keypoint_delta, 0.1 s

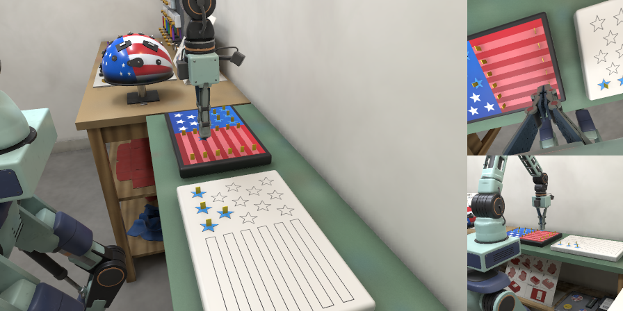R -74 335 711, 0 100 1, 28 1 -96, 0. Base. Camera 442, -1 50 87, 100 1 0

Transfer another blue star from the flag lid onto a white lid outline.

R514500446499500499499500499
